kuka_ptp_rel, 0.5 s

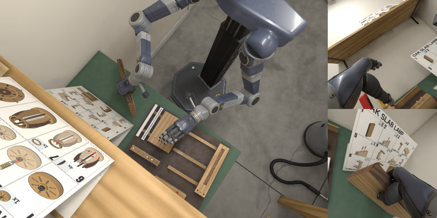R joints 14 66 -72 75 26 -90 69, 606 -71 1002, -1 -5 -100, 95 -30 0, 22, tips 16 27 125, 19 64 126, 5 63 126, -12 63 122, -28 61 109. L joints 77 27 -80 114 -5 -28 30, 579 250 1124, 82 0 -58, -58 0 -82, 96, tips 15 12 123, 21 -106 124, 4 -106 125, -13 -107 122, -28 -104 102. Torso joints 656. Base. Camera 666 332 2103, -14 -19 -97, -79 61 0

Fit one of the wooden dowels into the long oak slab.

R: PTP_REL {A1 6.13, A2 -2.46, A3 6.53, A4 12.53, A5 0.15, A6 -0.76, A7 10.02}
R: GRIP(7.3)
L: PTP_REL {A1 0.05, A2 -0.04, A3 -0.05, A4 -0.02, A5 -0.02, A6 0.05, A7 -0.02}
